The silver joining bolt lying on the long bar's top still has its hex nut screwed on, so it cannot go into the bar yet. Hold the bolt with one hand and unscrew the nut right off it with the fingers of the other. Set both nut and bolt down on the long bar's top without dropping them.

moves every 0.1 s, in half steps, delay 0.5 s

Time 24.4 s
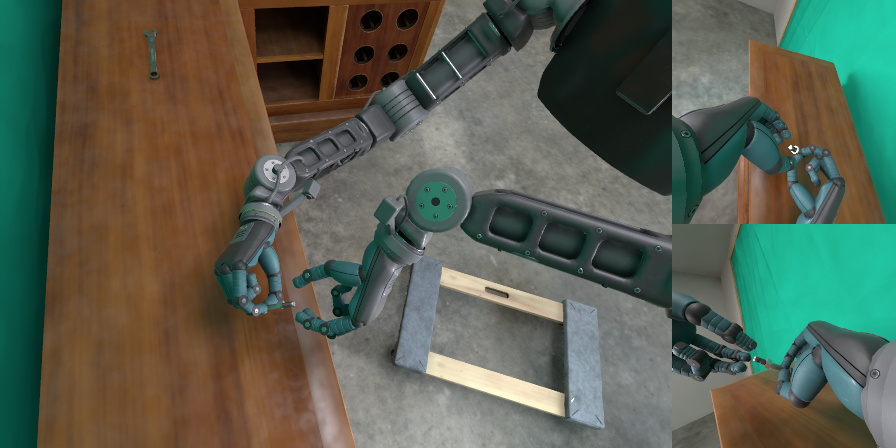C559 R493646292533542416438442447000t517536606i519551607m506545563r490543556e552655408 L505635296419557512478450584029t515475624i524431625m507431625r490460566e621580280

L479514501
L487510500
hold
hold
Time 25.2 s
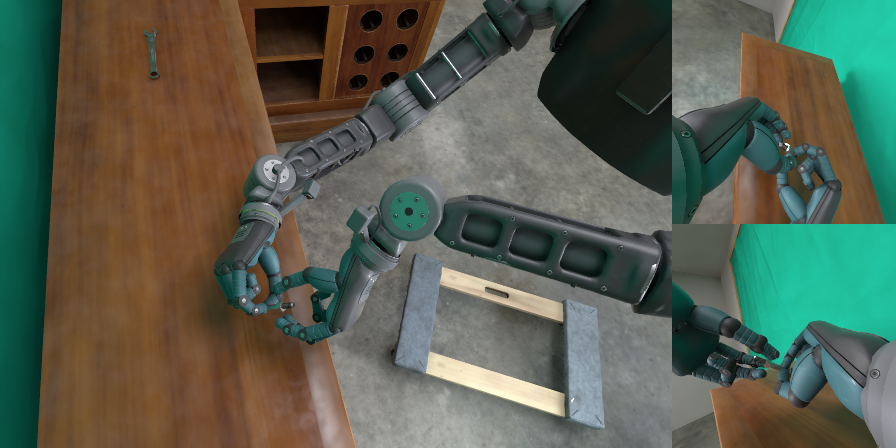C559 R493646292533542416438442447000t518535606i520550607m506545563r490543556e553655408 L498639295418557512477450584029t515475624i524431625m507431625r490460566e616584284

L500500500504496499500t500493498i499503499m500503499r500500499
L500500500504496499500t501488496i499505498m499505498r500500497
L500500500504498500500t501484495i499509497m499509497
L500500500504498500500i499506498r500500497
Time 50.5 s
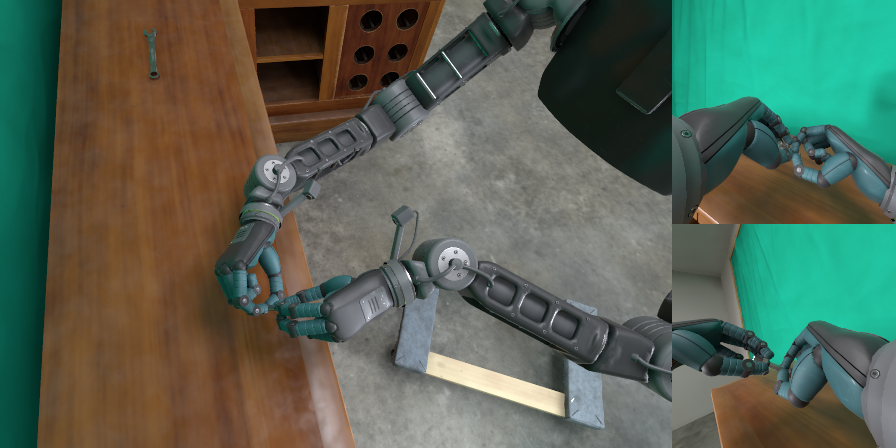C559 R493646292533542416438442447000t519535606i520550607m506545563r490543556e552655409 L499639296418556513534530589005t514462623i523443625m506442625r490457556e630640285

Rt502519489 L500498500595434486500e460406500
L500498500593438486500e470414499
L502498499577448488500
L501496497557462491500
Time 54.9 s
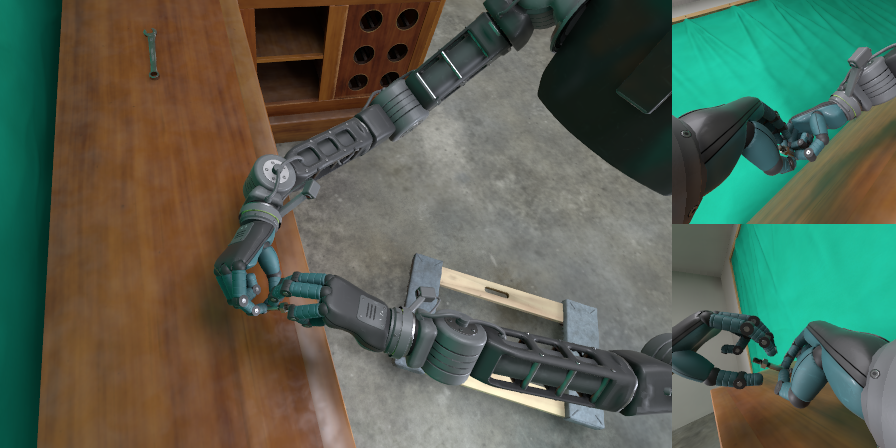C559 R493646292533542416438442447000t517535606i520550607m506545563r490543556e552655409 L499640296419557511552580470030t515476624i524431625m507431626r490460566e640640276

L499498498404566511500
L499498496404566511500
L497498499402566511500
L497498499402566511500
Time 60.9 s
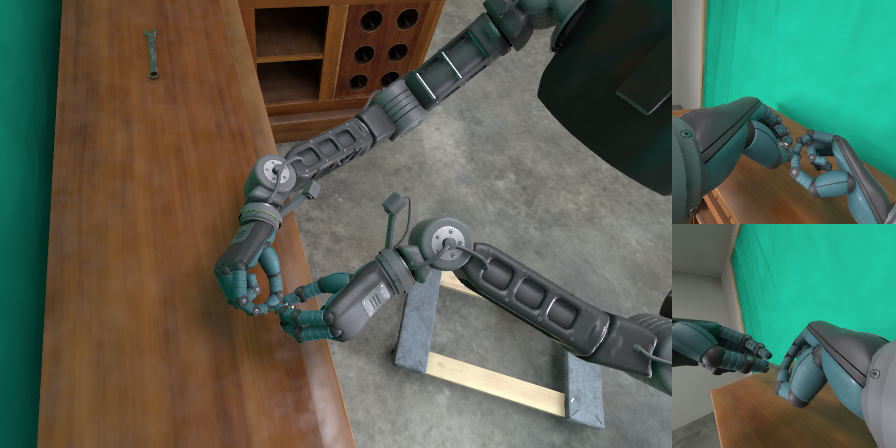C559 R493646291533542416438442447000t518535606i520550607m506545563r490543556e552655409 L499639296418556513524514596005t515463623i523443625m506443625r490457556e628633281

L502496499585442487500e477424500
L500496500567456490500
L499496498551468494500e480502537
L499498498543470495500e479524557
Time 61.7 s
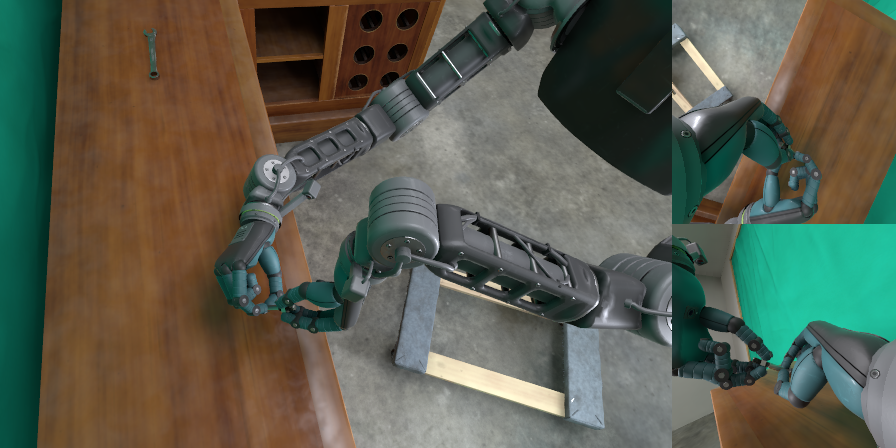C559 R493645291533542415438442447000t518535606i520550607m506545563r490543556e553655409 L499639295418556512447418523005t515463623i523443625m507443625r490457556e611614295

hold
L500500500498502501500t499494499i499503499m500504499
L500500500496502501500t500498500i500501500m500501500
L502498499496502501500t500501500i500499500m500499500
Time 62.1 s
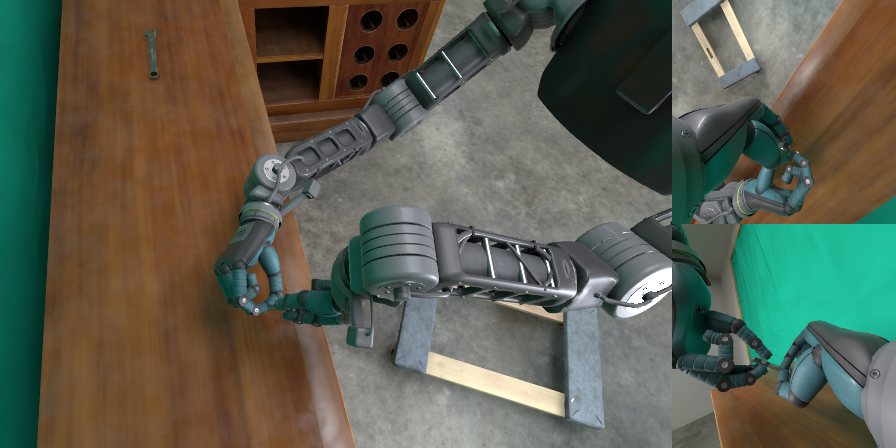C559 R493646292533542416438442447000t518535606i520550607m506545563r490543556e552655409 L499639296419557512442418496005t515463623i523443625m507443625r490457556e608616303

L500500500496502501500t500503500i500497500m500496500
L500500500496504501500t500505500i500494500m500493500e503500490
L500498500492506501500t500511500i500488500m500488499r500502505e504498488
L499498498475516503500t500509500i500491500m500491499r500501505e510500477
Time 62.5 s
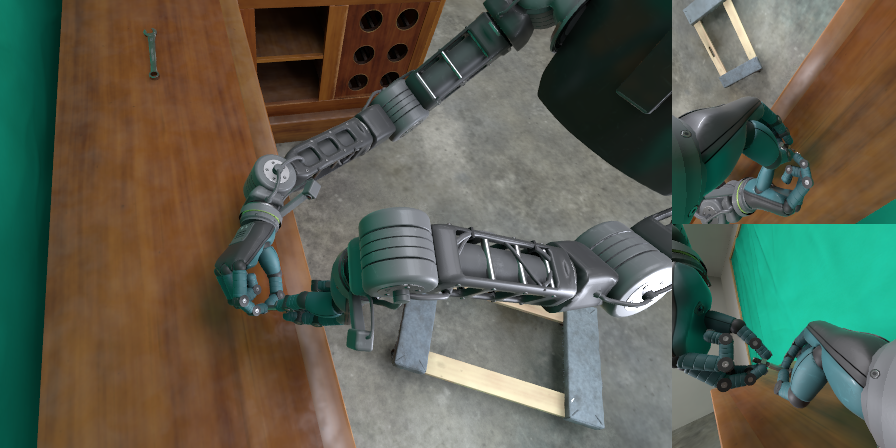C559 R493646292533542416438442447000t518535606i520550607m506545563r490543556e552655409 L499639296419557512443418497006t515464624i523443625m507442626r490457556e608616303

L498498501455532506500t500505500m500496500r500500506e514500465
L501500502433548508500r500501506e526500445
L501500502416558510500
L501504502409562513500r500501503
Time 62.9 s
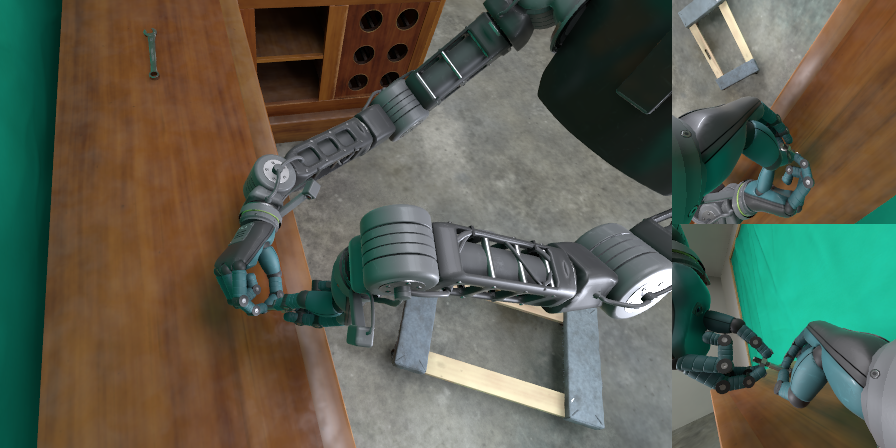C559 R493646292533542416438442447000t518535606i520550607m506545563r490543556e552655409 L499639296418556512443418499013t514467624i523440625m507439626r490457556e608617302

L500504504407566514500t500501500
L501502504404566513500r500500501
L501500502404566513500e546500440
L501500502404566513500
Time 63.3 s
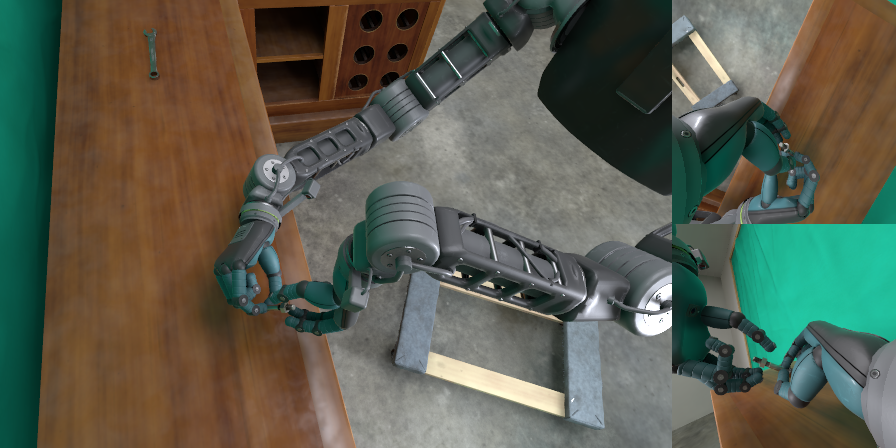C559 R493646292533542416438442447000t518535606i520550607m506545563r490543556e552655409 L499638295418556512450420534029t514475624i523431625m507430625r490459563e611617295

L501500502405566514500
L503502501407566514500e548482446
L503502501407566514500
L500498500405566514500
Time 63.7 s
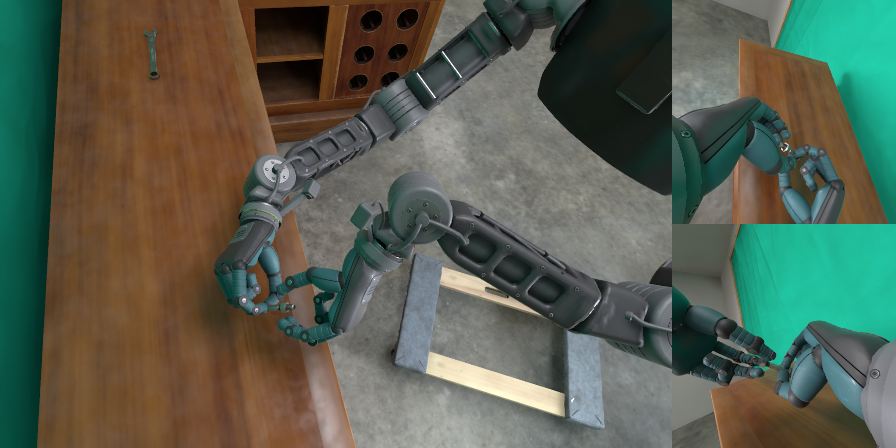C559 R493646292533542416438442447000t518535606i520550607m506545563r490543556e552655409 L499639296418557512492469595030t514476624i523431625m507431625r490460566e621621282

L500498500407566514500e536480465
L500496500413560513500
L500496500421556513500e529526487
L500498500431548511500e529570504
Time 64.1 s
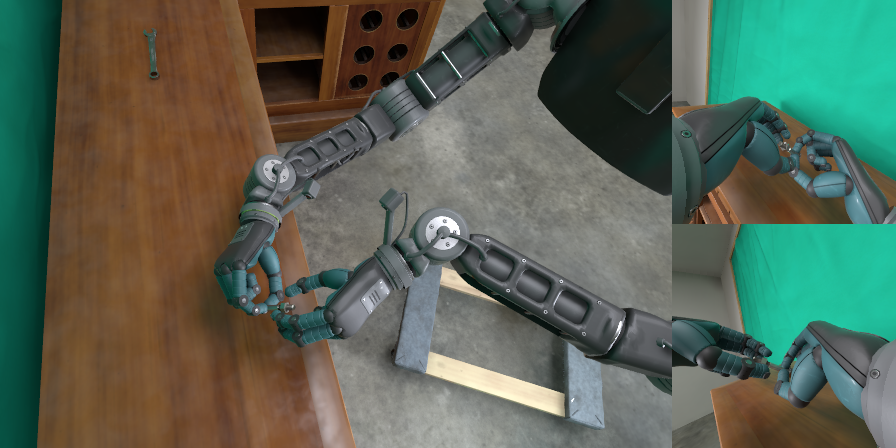C559 R493646292533542416438442447000t518535606i520550607m506545563r490543556e552655409 L499639296418557512532527591030t514476624i523431625m507431625r490460566e629619273

L499500496447538507500e524588519
L499498496459528505500
L498498494465524505500e506604555
L500500494465522505500
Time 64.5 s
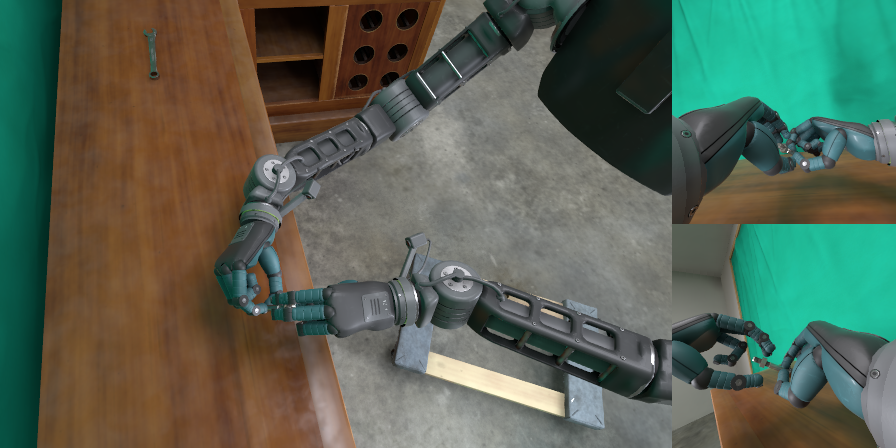C559 R493646292533542416438442447000t518535606i520550607m506545563r490543556e553655409 L500639296418556511557575534030t514476624i523431625m507431625r490460566e636615266

L502502495464526507500
L500498496443538509500
L499500496421554511500
L497496497406564512500
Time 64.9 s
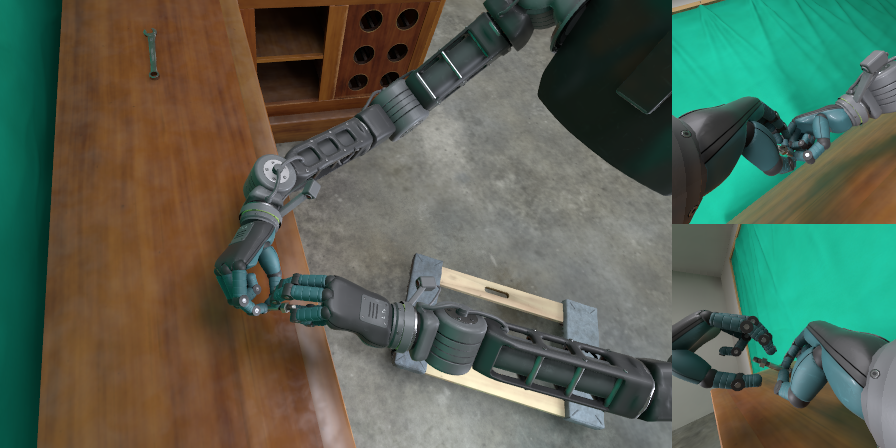C559 R493646292533542416438442447000t518535606i520550607m506545563r490543556e552655409 L500639297419557512555582485030t514476624i523431625m507431625r490460566e640629268

L497498499404566513500
L499498498404568513500
L499498498402568511500
L499496498402566511500
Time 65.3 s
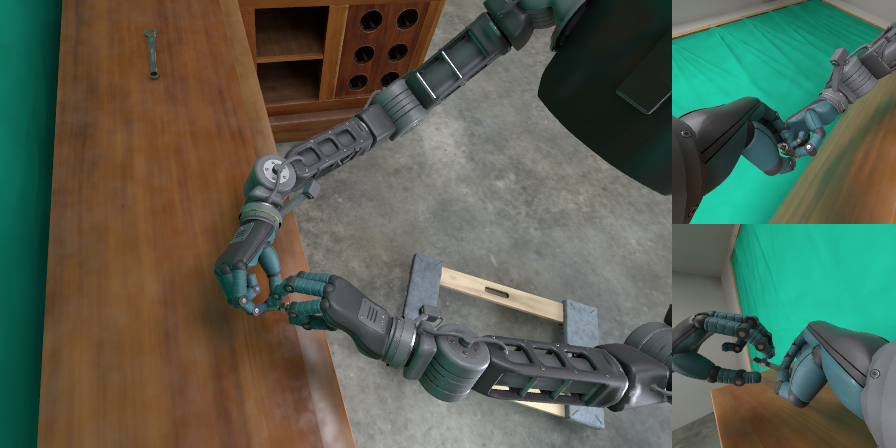C559 R493646292533542416438442447000t518535606i520550607m506545563r490543556e552655409 L500640296418557511542571444030t514476624i523431625m507431625r490460566e635639279

L497498499402564511500
L499500498404564511500
L500498500404566511500
L498498501404566511500
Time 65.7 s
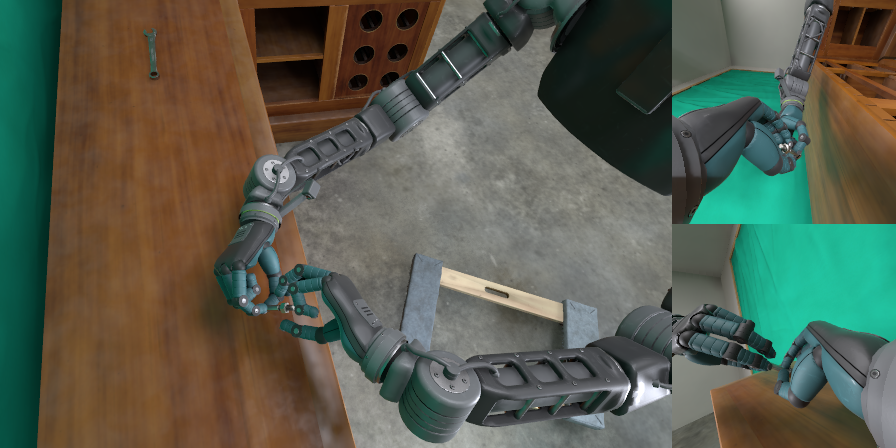C559 R493646291533542415438442447000t518535606i520550607m506545563r490543556e552655409 L500640296418556512504527404030t514476624i523431625m507431625r490460566e625626280

L498498501402566511500
L498498501402564513500
L500500500404564513500
L501500502404566513500
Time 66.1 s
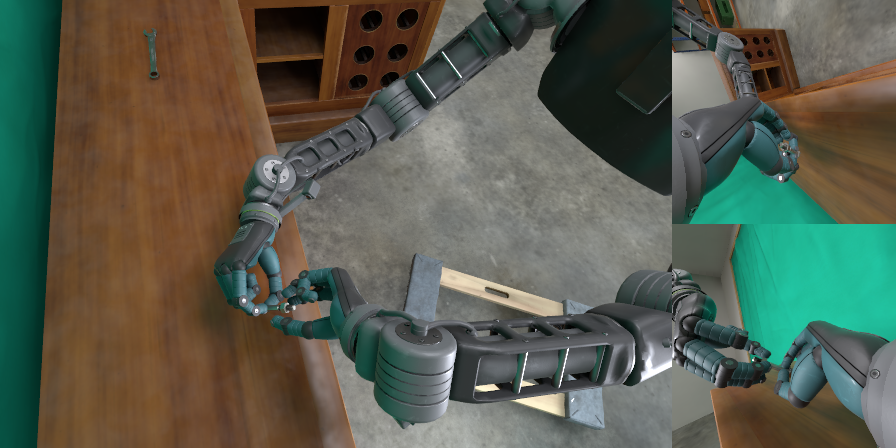C559 R493646292533542416438442447000t518535606i520550607m506545563r490543556e552655409 L500639295418556512457453423030t514476624i523431625m507431625r490460566e613604288

L501500504404566513500
L501500504404564513500
L501502504411562512500
L501502504439542508500
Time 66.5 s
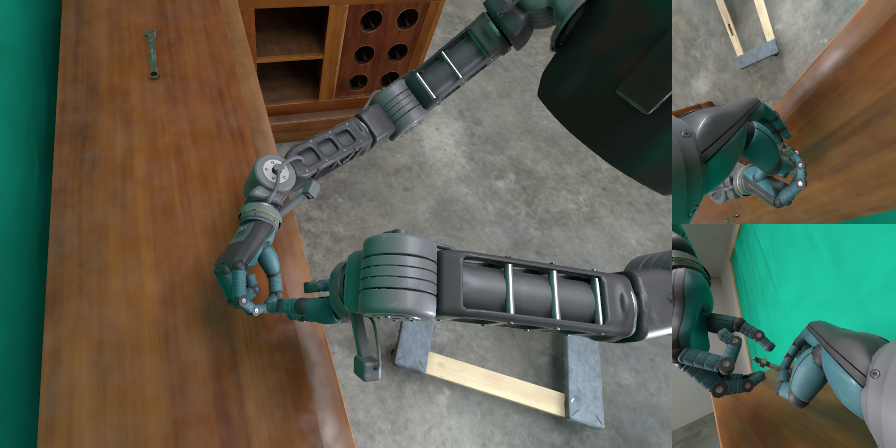C559 R493646292533542416438442447000t518535606i520550607m506545563r490543556e552655409 L499639295418556512443419485030t514476624i523431625m507431625r490460566e612599288

hold
L498498501496502501500
hold
Lt501496500i500503500m500505500
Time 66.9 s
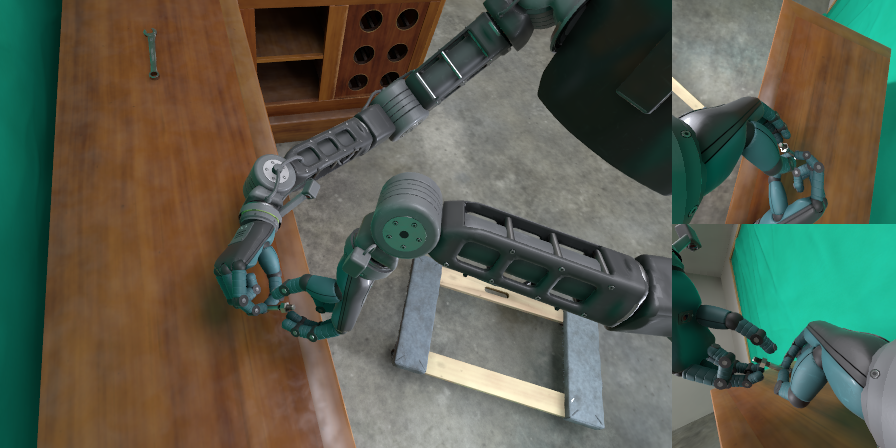C559 R493646292533542416438442447000t518535606i520550607m506545563r490543556e552655409 L499639295418556512462432562030t514476624i523431625m507431625r490460566e616595283

Lt501488500i500510500m500512500
L499500498504498499500i500510500
L499500498504498500500t500496500m500506499
L499500498504496500500t500496500i500504500m500503500
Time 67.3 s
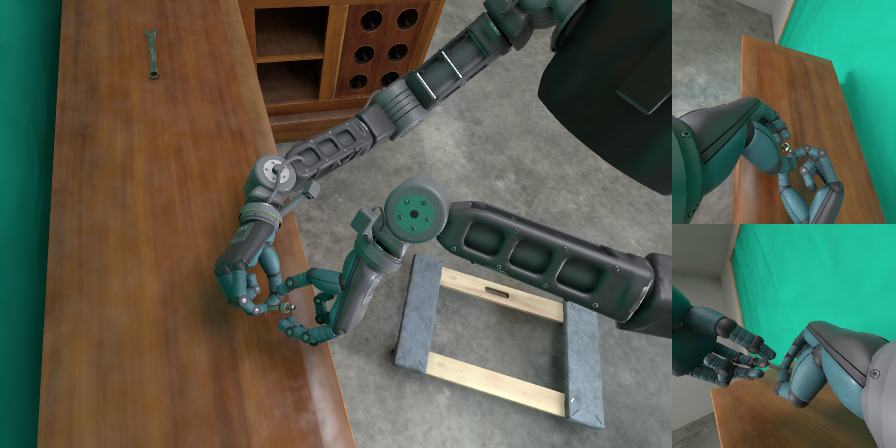C559 R493646292533542416438442447000t518535606i520550607m506545563r490543556e552655409 L499639295418557512478451584030t514476624i523431625m507431625r490460566e618592281

L500500500504496500500t500498499i500499500m500502499
L500500500504498499500t500494498i500500499m499503498r500500497
L500500500504498499500t500495498m499503498
L500500500506496500500t500494499i500503500m500505499r500500497
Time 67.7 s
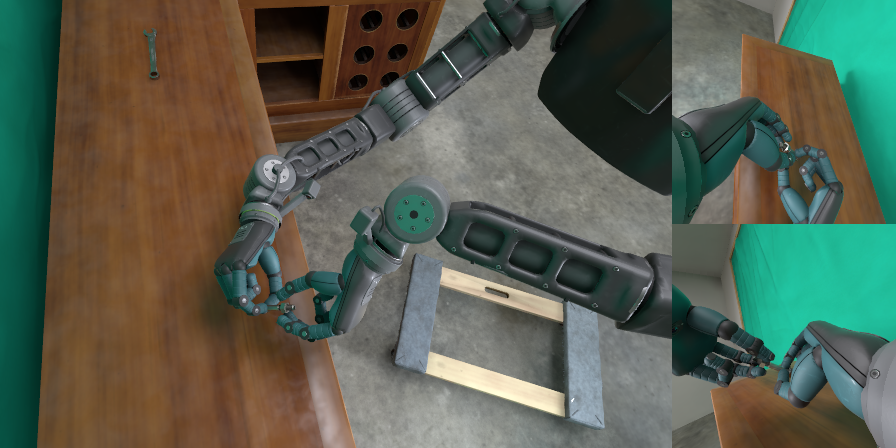C559 R493646292533542416438442447000t518535606i520550607m506545563r490543556e552655409 L499639295419557512477449583011t515466624i523440625m507441626r490460566e618593281

L500500500523484498500t500495499r500500497
L499498498543470495500r500500497
L499498496567454490500t500493498i499503499r500500497
L499498496585442487500m499504498r500499497
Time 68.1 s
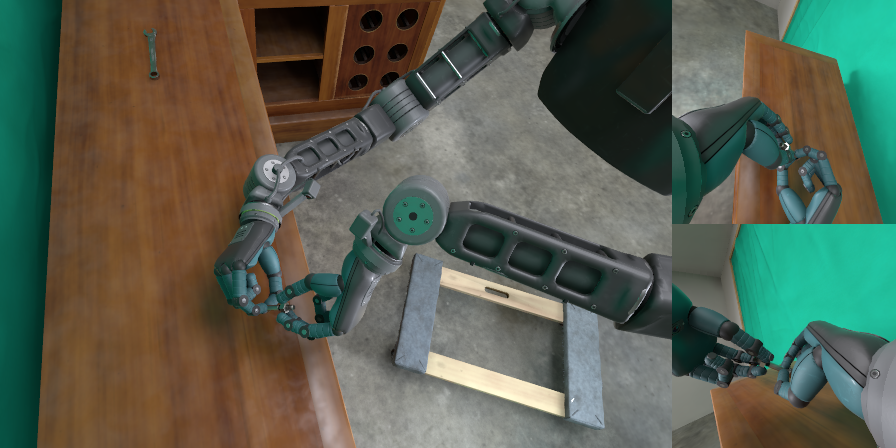C559 R493646292533542416438442447000t518535606i520550607m506545563r490543556e552655409 L499639295418556512476447581009t515465624i523441625m506442625r490460566e617593281

L499500498595436486500t501492498
L499500498598434487500t501491497m500505498r500499498
L501500497596434487500t501490497i499503499m500505498r500499498
L501502497596434487500i499504499
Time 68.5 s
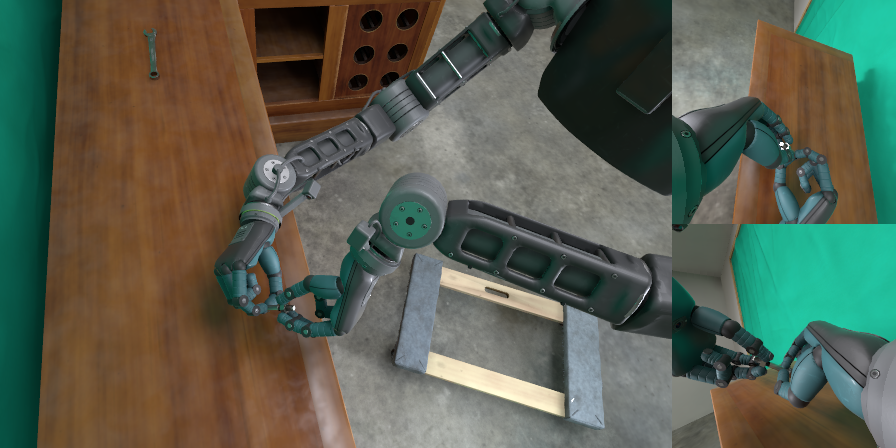C559 R493646292533542416438442447000t518535606i520550607m506545563r490543556e552655409 L499639295418556512466436569007t515465624i524442625m507444625r490460561e616594282

L502502499596434487500t500491497r500499498
L502502499596434487500t500492497
L502502499596434487500
L502502499596434487500
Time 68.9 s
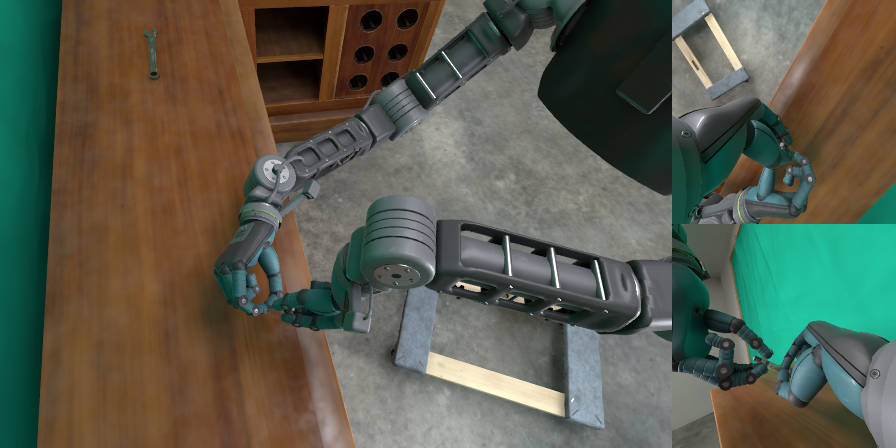C559 R493646291533542416438442447000t518535606i520550607m506545563r490543556e552655409 L499639295418556512442419490006t516464624i523442625m506444625r490458558e612599289

L503502501596434489500
L503502501596434489500
L503502501596434489500t499490497i500505498m500505498
L503502501596434489500
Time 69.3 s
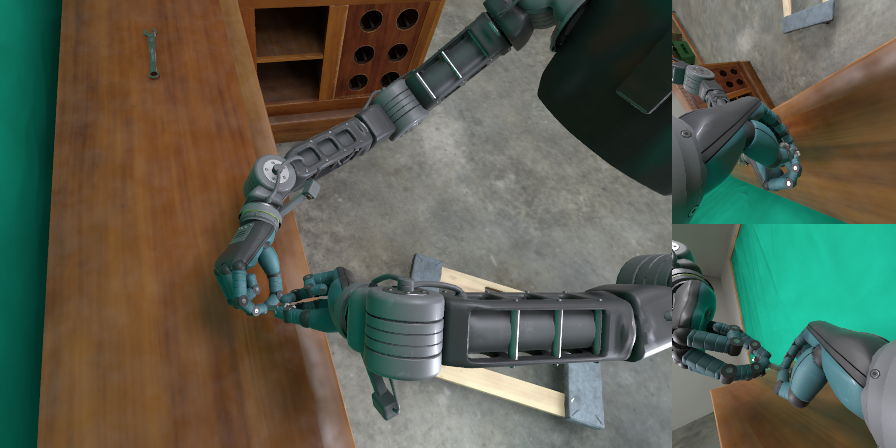C559 R493646291533542416438442447000t518535606i520550607m506545563r490543556e552655409 L500639295418557512454449427006t516464624i523442625m506444625r490457556e613604288

L503502503596434489500
L503500503593436491500
L503500503576448493500
L501498504558460495500t500491497i499503499
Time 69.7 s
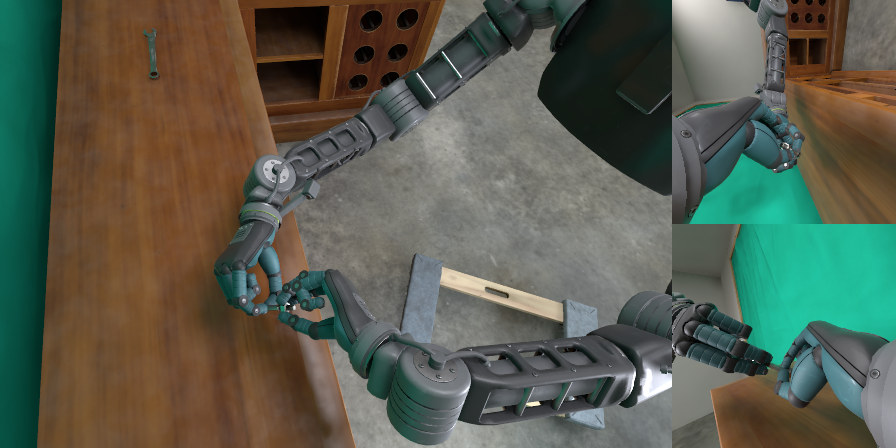C559 R493646291533542416438442447000t518535606i520550607m506545563r490543556e552655409 L500639295419557512501521402006t516464624i523443625m506444625r490457556e626625279

L500498506545468496500
L499496509542470497500t500492498
L501496508544470496500t500493498i499503499e505414445
L503498503549468494500e494412455
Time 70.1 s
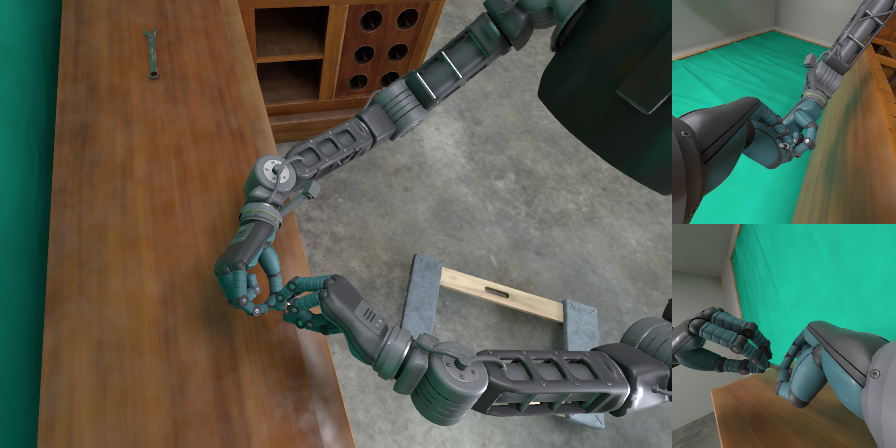C559 R493646292533542416438442447000t518535606i520550607m506545563r490543556e552655409 L500639295419557512542572445005t515464624i524444625m506444625r490457556e638639277

L502502499553464493500i499502499m500504498
L501504502555462492500t500493498
L500500504569452489500e479484508
L499498503583442488500r500500501
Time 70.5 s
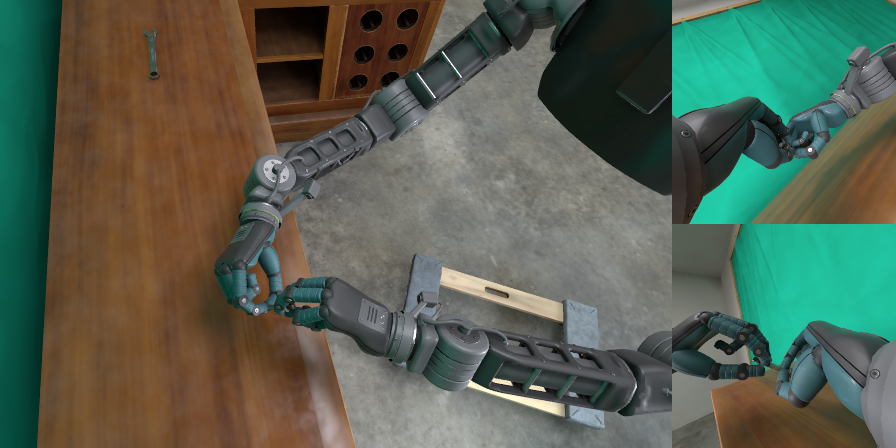C559 R493646292533542415438442447000t518535606i520550607m506545563r490543556e552655409 L499639296418556512554582483005t515464624i524444625m506444625r490457556e641631269

L501500502592436484500m500505498e462516536
L501502504595434486500t500492498
L500500504595434486500e447510552
L498500501595434486500t500493498r500500499
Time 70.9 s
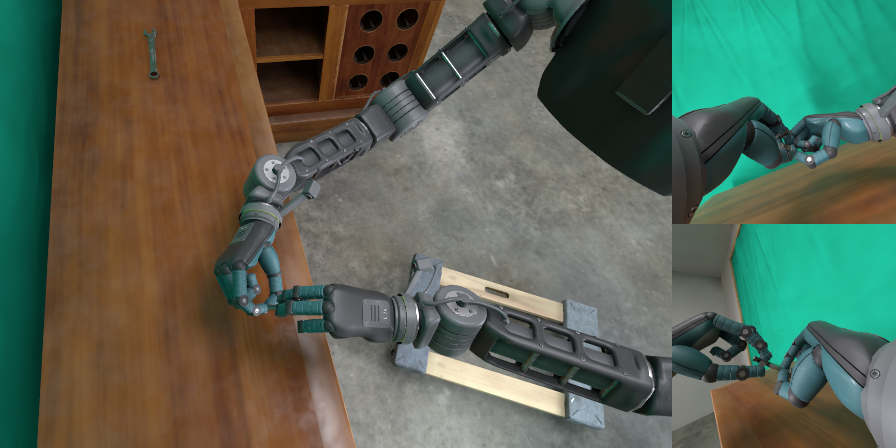C559 R493646292533542416438442447000t518535606i520550607m506545563r490543556e552655409 L500639296418556512557577529006t515464624i523443624m506444625r490457556e638623267

L497496499595434486500e442496560
L500498500595434486500t500494498m500504498
L500496500595434486500t500495498r500500501
L500500500595434486500e451468551
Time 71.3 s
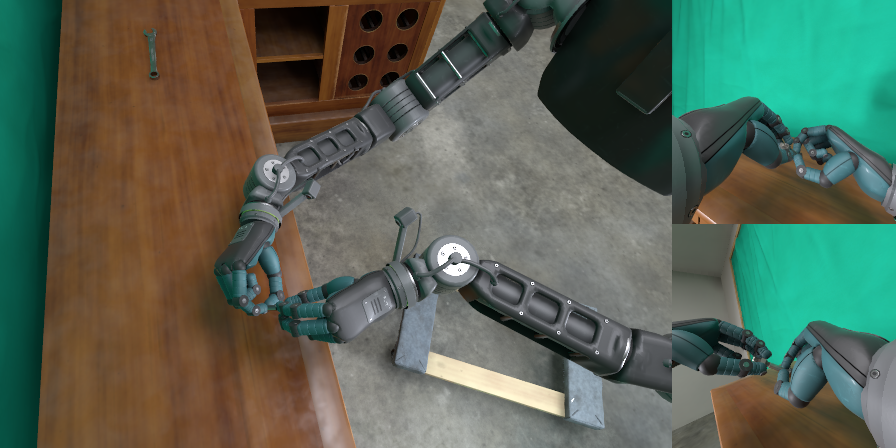C559 R493646291533542416438442447000t518535606i520550607m506545563r490543556e552655409 L500639296418556512535532588006t515464624i523443625m506444626r490457556e630627276

L500500500595434486500t500494498e460436524
L499498498591436487500t500491497i499503499m500505498e470420505
L500496496577446488500t500489496i499505498m499506497
L499496498559460493500t500488496r500500499e484486525
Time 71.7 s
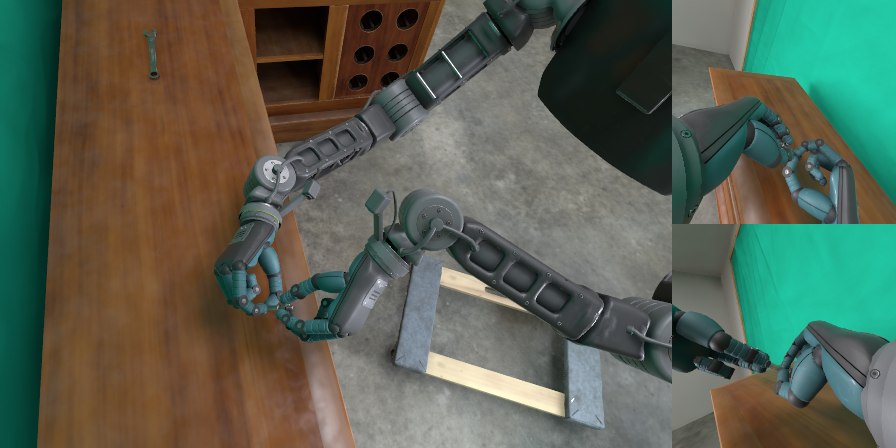C559 R493646291533542416438442447000t518535606i520550607m506545563r490543556e553655409 L499639296418556512491466593006t515464624i523443625m506444625r490457556e619626288

L500498500547468495500e479516546
L501498497543470495500m500507497e475522563
L501502497532478494500t500488496i499505498e480514555
L502504499516488496500
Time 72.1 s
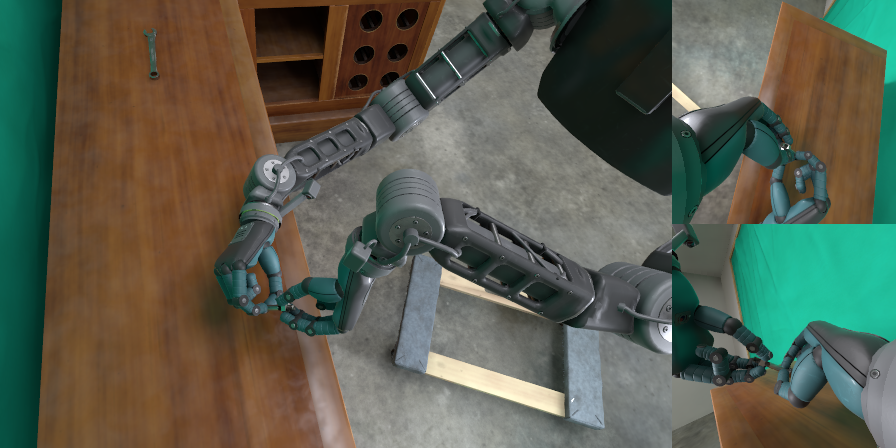C559 R493646292533542416438442447000t518535606i520550607m506545563r490543556e552655409 L499639296418556512455425548006t516464624i523443625m507444625r490457557e613616291

hold
Lt499493498i499503499m500505498
Lt499492498i499504499
Lt500496499i500502500m500502499
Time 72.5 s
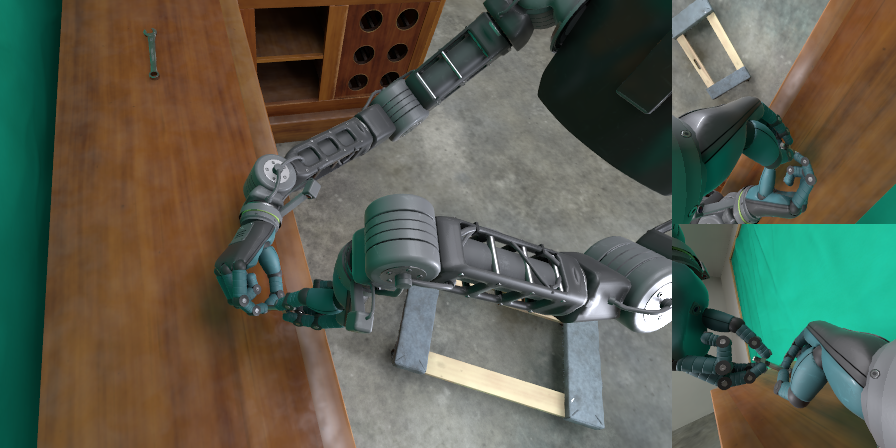C559 R493645291533542416438442447000t518535606i520550607m506545563r490543556e552655409 L499638295418556512444417505005t516463624i524443624m506445625r490457556e609616300

Rt502519489 L499498498498502501500t500499500i500500499m500499500
L499498498496504501500t500502500i500497500m500498500
Lt500504500i500495500m500496500
L500500500496502501500t500510500i501489501m500487500r500501503e505502492
